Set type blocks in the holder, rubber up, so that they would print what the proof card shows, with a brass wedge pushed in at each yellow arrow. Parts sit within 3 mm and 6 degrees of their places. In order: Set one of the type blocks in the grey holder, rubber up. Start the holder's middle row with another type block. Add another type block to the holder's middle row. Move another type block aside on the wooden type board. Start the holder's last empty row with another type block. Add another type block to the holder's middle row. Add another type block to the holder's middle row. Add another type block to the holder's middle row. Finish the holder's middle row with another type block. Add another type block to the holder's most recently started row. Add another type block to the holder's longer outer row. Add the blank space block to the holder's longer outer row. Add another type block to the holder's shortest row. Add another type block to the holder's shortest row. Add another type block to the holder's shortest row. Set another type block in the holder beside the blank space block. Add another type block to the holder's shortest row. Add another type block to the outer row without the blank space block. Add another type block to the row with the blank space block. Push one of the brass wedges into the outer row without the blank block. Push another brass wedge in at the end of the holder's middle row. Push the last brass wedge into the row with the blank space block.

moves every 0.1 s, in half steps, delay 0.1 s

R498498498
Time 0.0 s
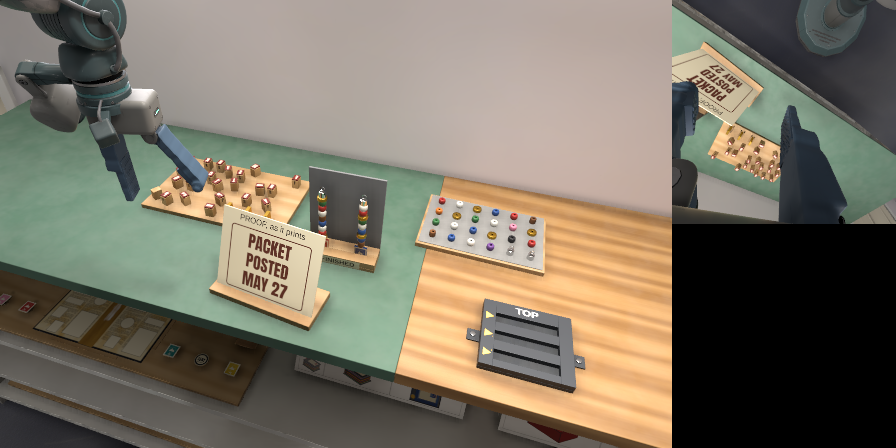C541 R431607392500600500400500503090e390489325

E510498
E535492
E567484
E590478
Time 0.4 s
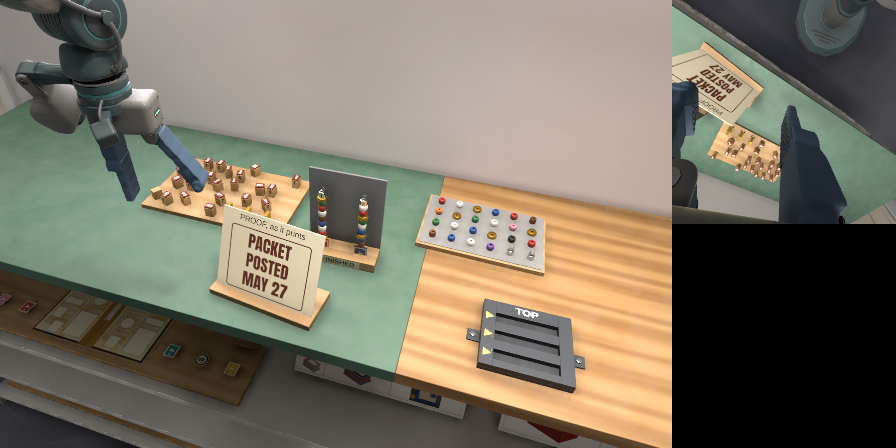C541 R431607392500600500400500503090e391489325

E593478
E573483
hold
hold
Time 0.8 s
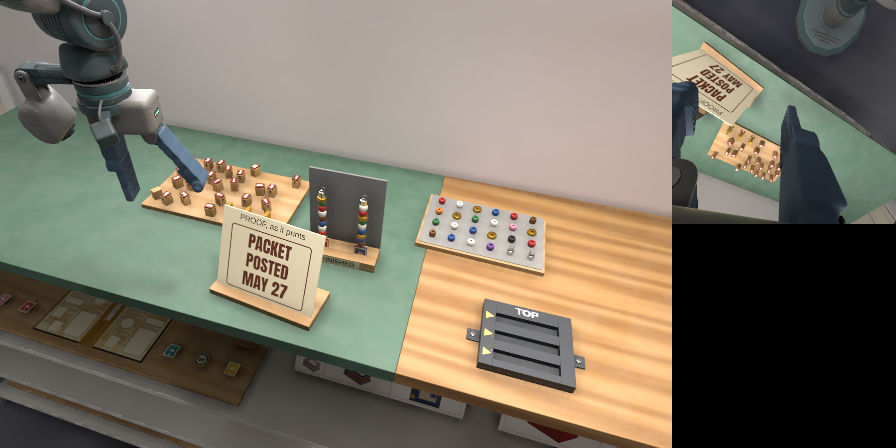C541 R431607392500600500400500503090e391489325

hold
hold
hold
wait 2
R482500507500508500460
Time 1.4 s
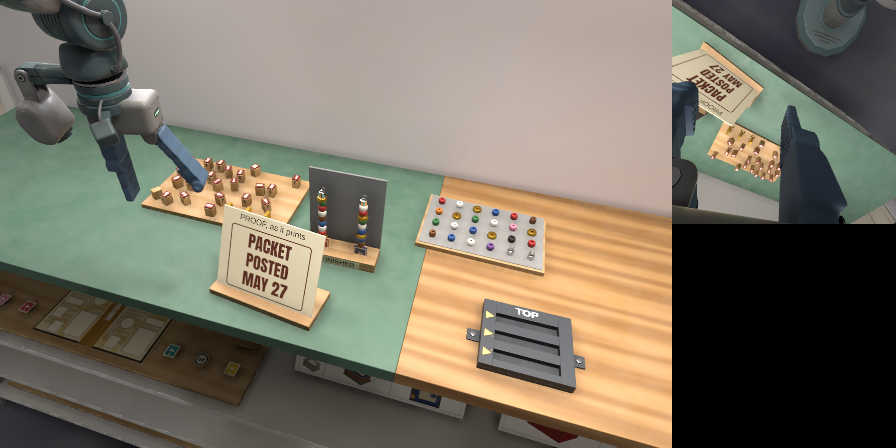C541 R431607392500600500400500503090e391489325

R464502515500518500460
R445506527500536500460
R433510534500552500460
R427512538500564500465
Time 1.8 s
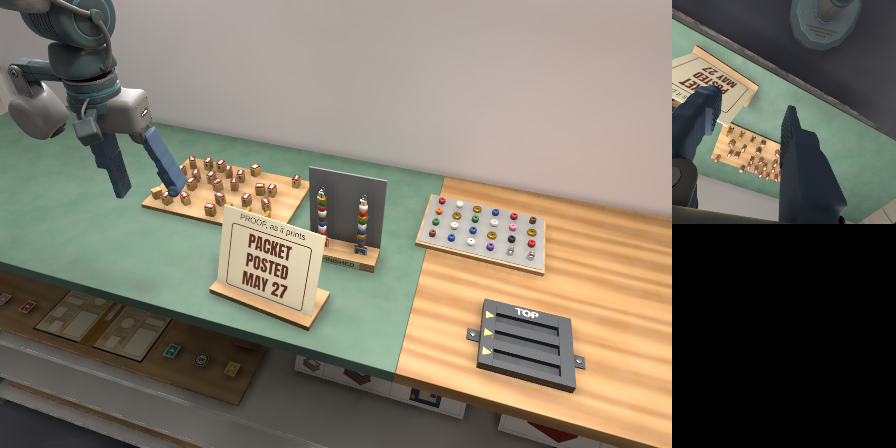C541 R425608396500600500401500517059e388489326

R428510539500572500500
R433508536502576499500
R436510533502578499500
R438510531501578502500
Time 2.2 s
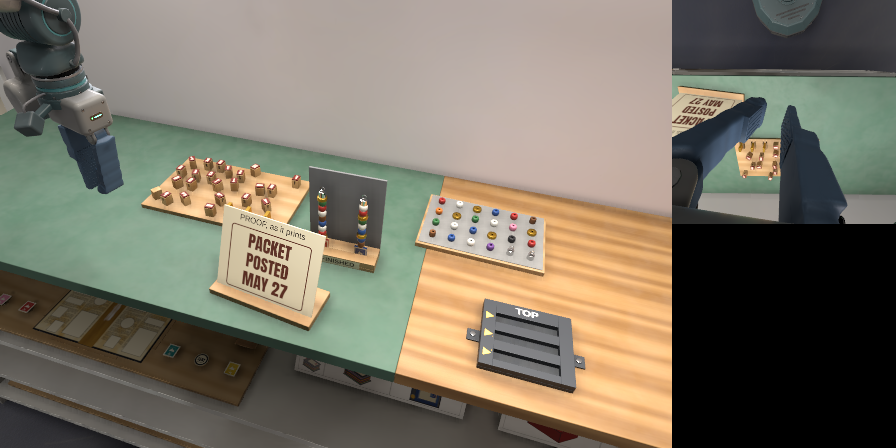C541 R410611404501600499422501562024e384491332

R439508533501576501500
R438508532502576501500
R435510534500576500500
R432510535500576500500
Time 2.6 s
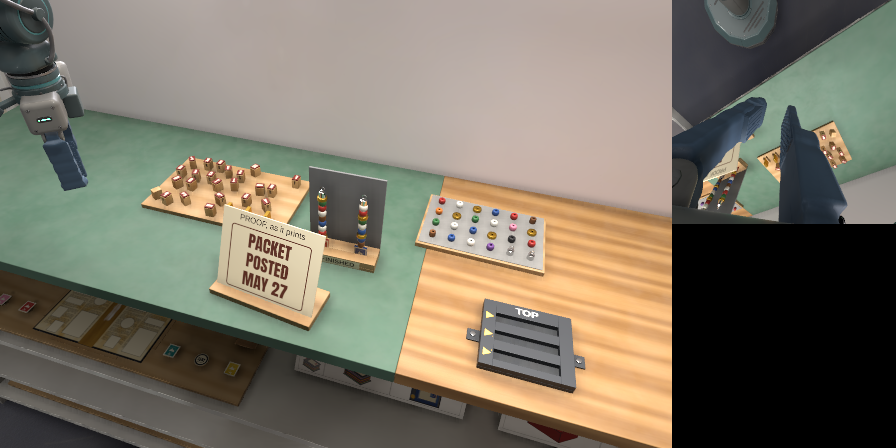C541 R398613411500600500466500594024e379493337

R429510536502572500500
R431510535502560500500
R440508532502546500500
R455506523500530500500
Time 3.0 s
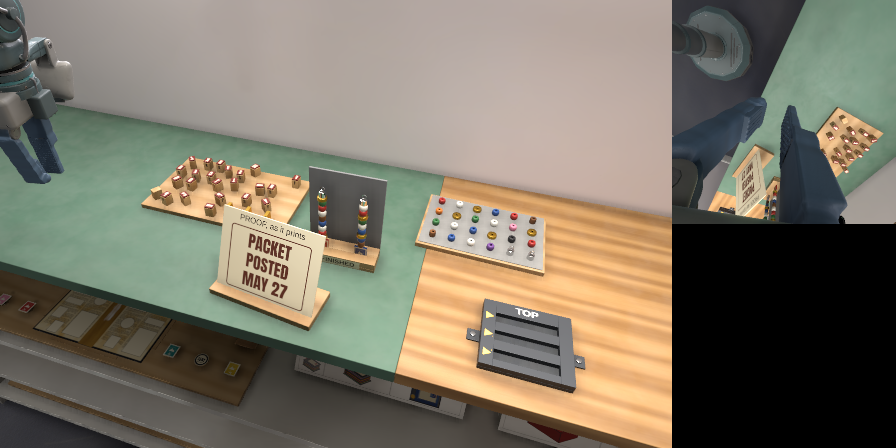C541 R385616419501600500512500599024e373496342

R472504513500518502500
R487500506
hold
hold
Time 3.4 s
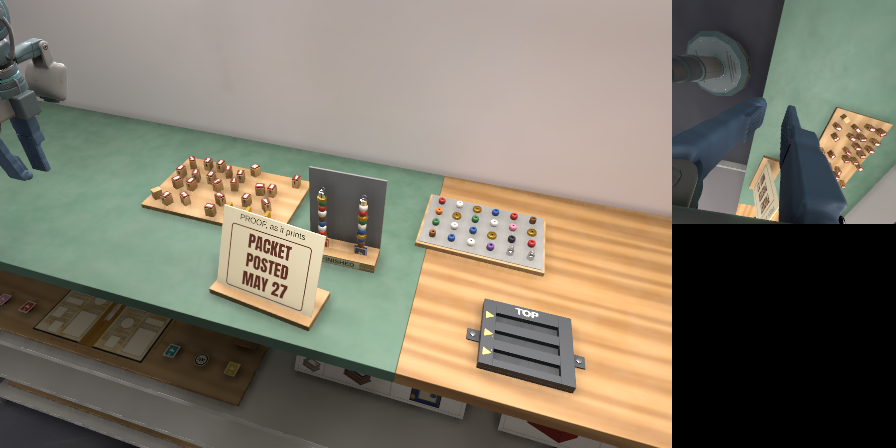C541 R377617423500600500532500595024e371498346

hold
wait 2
R501496496
hold
hold
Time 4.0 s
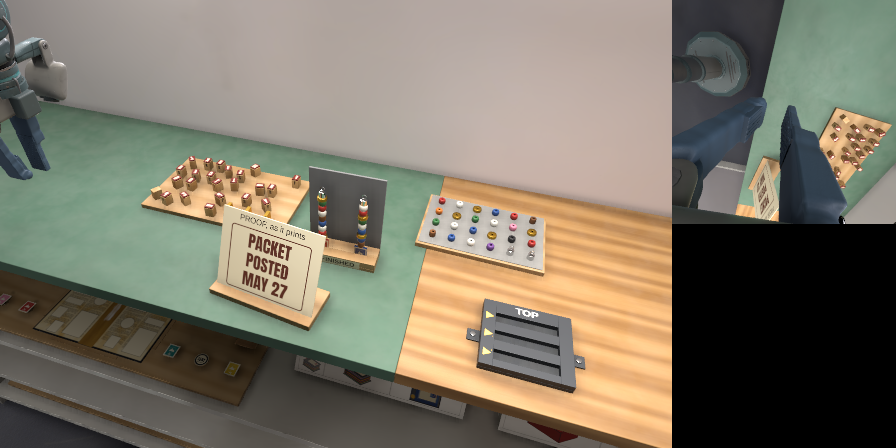C541 R377617423500600500531500595024e371498345

hold
hold
B503495500
B509486500
B516475500
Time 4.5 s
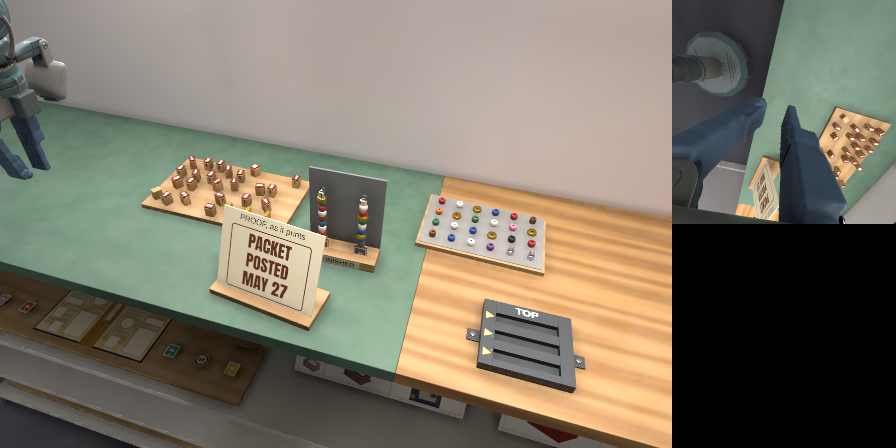C541 R377617424500600500531500595024e371498346

B523465501
B528457501
B532451501
B535447500
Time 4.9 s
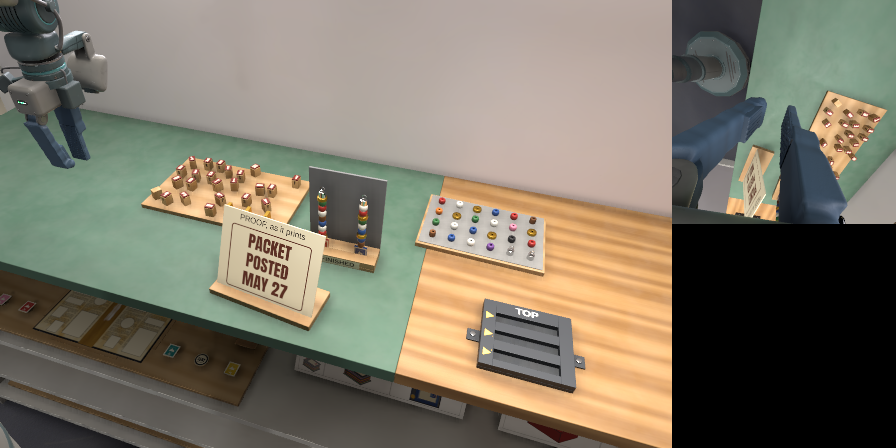C541 R393617434500600500531500595024e385498354

B537444501
B537443501
B536445501
B534449500
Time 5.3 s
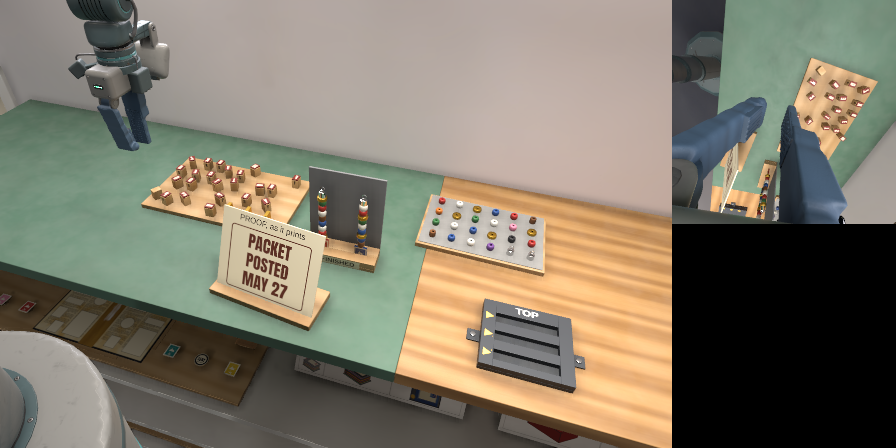C541 R416617448500600500531500595024e408498368

B530454500
B525461500
B519470501
B513480501
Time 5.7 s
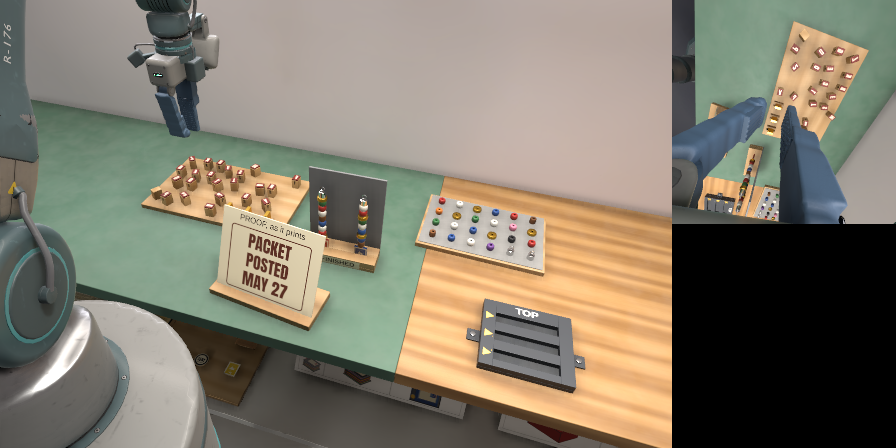C541 R435617460500600500531500595024e428498380

B506491500
hold
hold
hold
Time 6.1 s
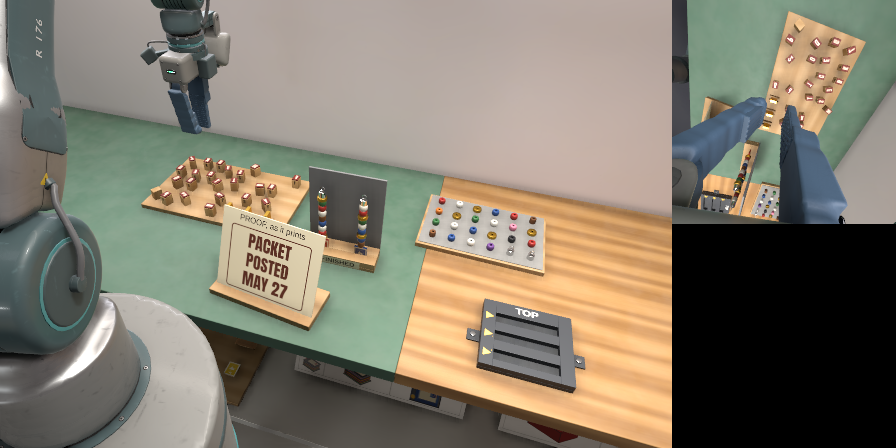C541 R438617462500600500531500595024e433498384

hold
hold
hold
hold
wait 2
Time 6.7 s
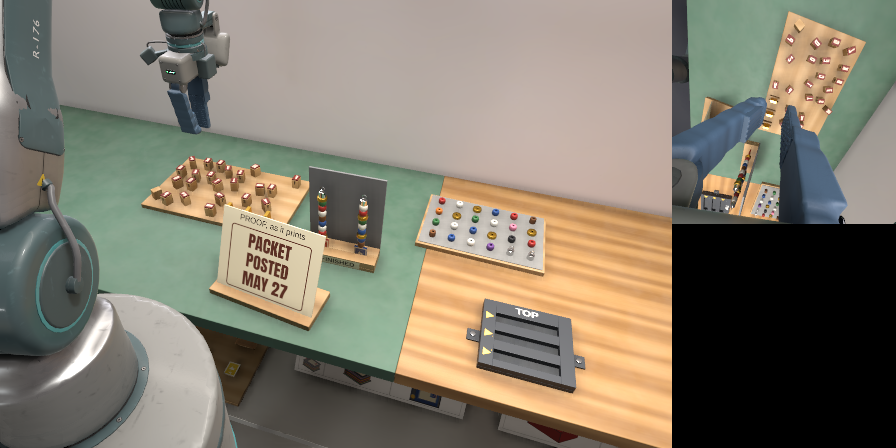C541 R438617462500600500531500595024e433498384

hold
R492502501
R480510502500502500500
R464532507500508500500
R449556512500512500500
R438582515500518500500
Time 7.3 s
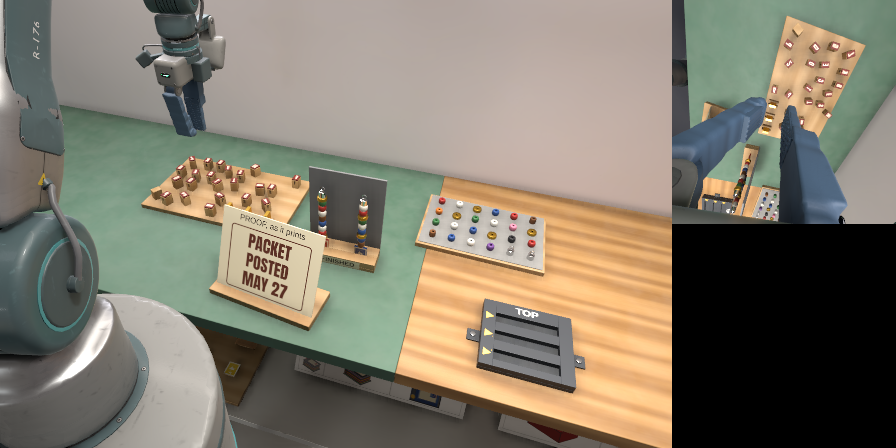C541 R436619463500600500532500595024e431500386

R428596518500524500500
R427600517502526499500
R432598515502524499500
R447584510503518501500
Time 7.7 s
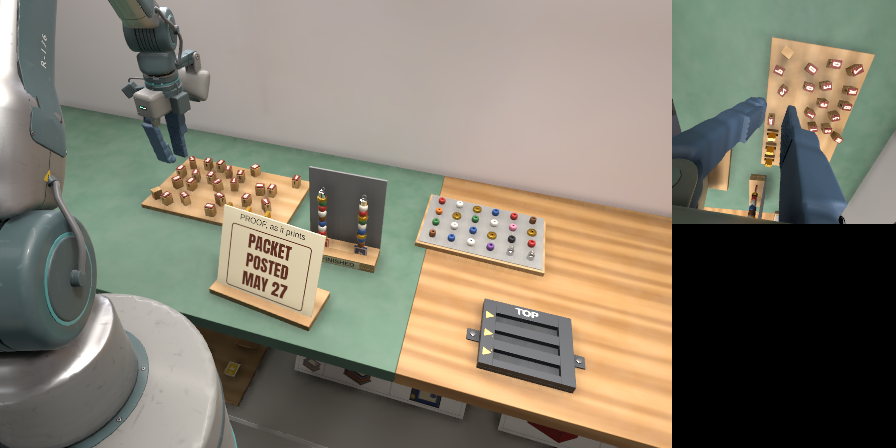C541 R420640467500600499547501588024e424510397

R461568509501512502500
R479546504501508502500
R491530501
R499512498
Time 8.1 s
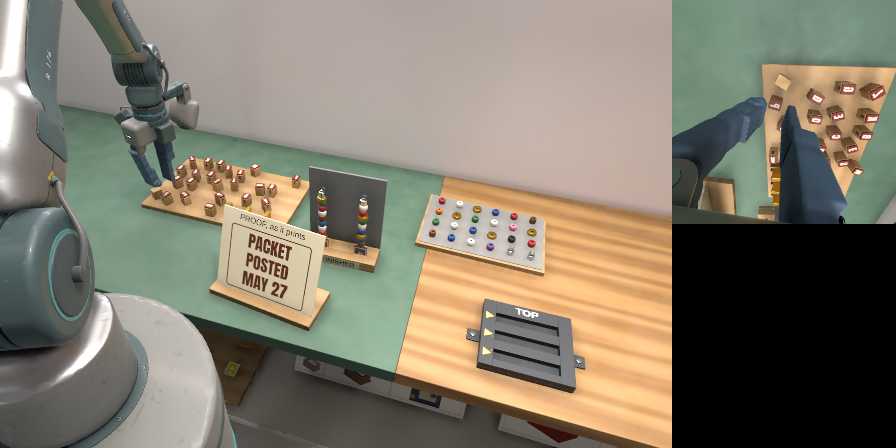C541 R411655469500600499556500583024e419521405

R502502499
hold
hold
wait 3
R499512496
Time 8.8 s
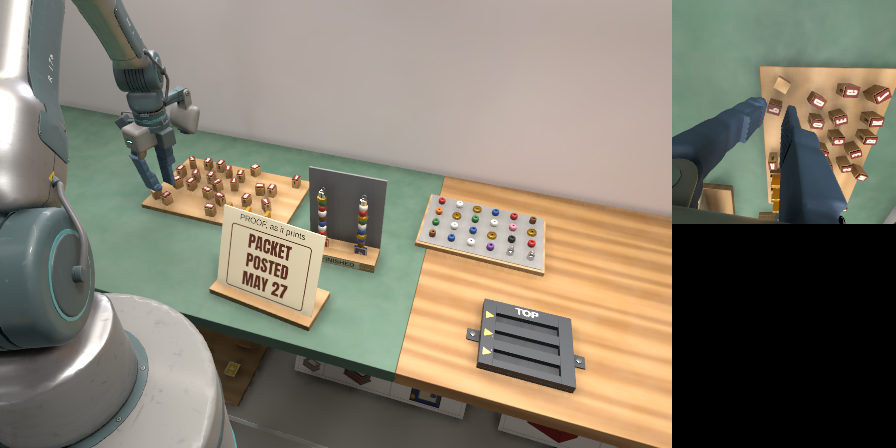C541 R411657469500600500556500583024e419522406

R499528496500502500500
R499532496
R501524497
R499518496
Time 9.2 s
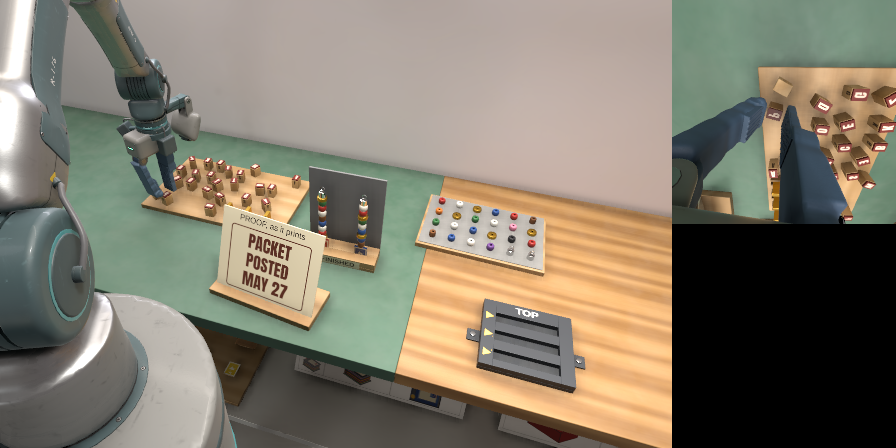C541 R411662469500600499557501582024e418525408

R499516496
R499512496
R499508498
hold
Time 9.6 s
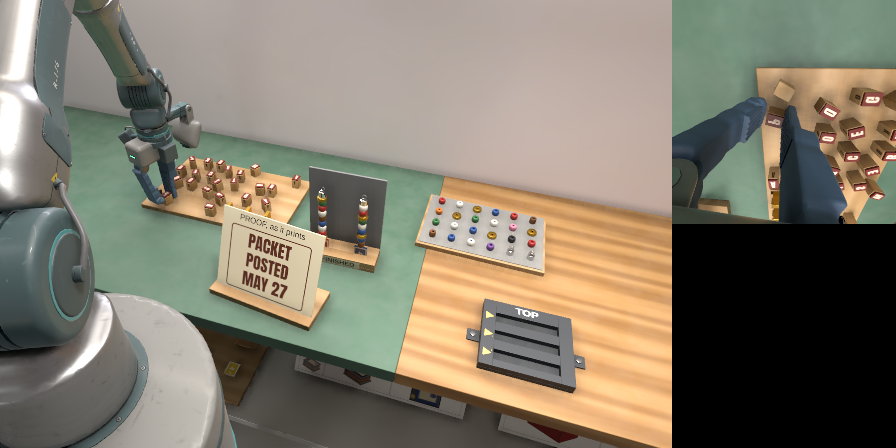C541 R411665469500600500557500582024e418527409

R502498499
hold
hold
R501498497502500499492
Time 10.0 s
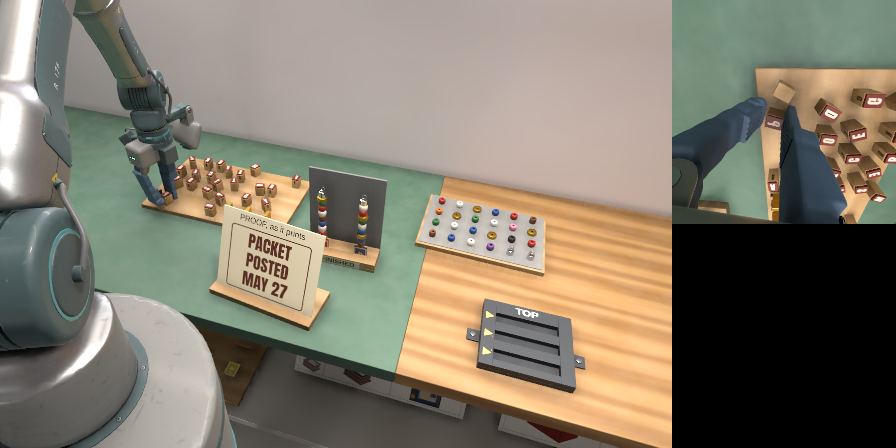C541 R411666469500600500557500582024e418527409

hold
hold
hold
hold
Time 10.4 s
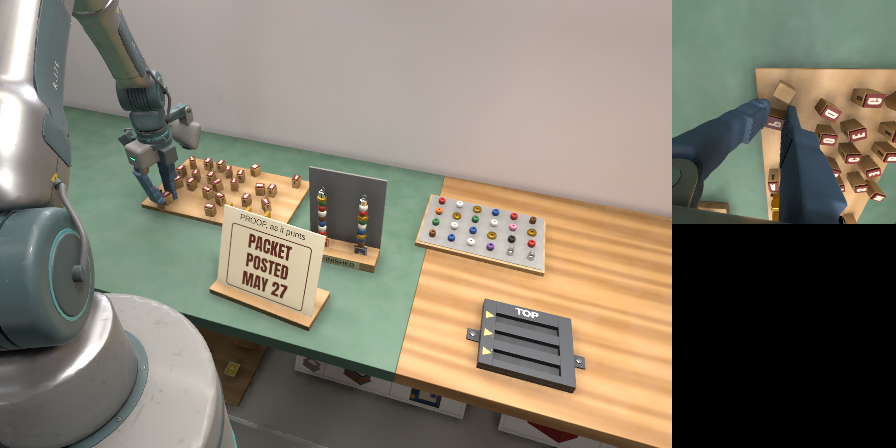C541 R411666469500600500557499582019e418527409

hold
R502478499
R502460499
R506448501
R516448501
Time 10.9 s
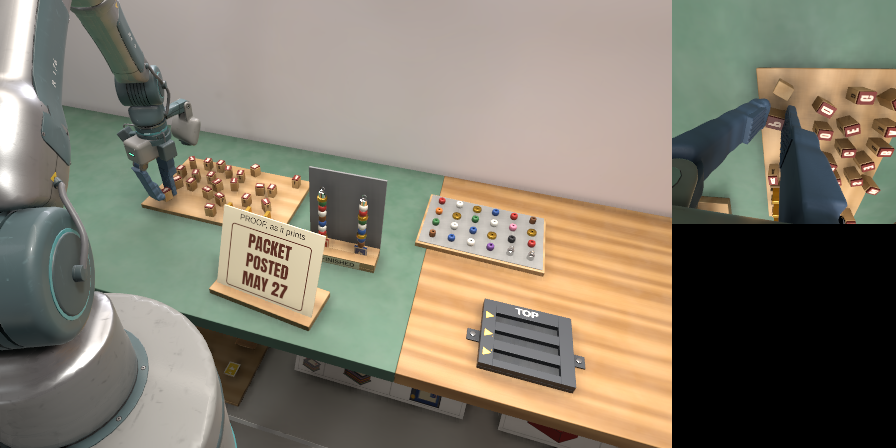C541 R411663469500600500557499582019e418525408

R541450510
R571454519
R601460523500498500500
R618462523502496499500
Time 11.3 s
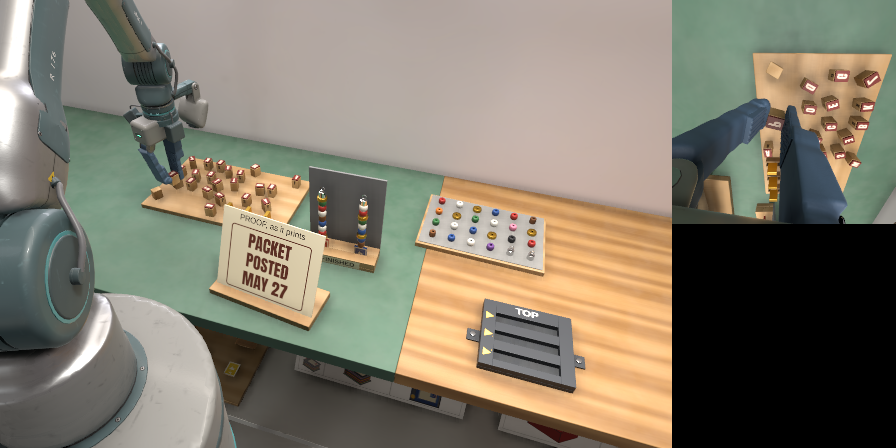C541 R419653471500600500557499582019e423520405

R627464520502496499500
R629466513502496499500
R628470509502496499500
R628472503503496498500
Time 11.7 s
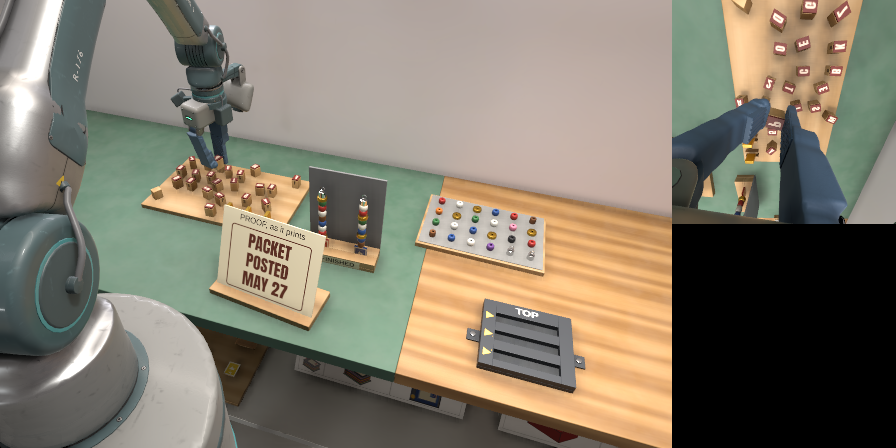C541 R441646475500600501555499584019e437518403

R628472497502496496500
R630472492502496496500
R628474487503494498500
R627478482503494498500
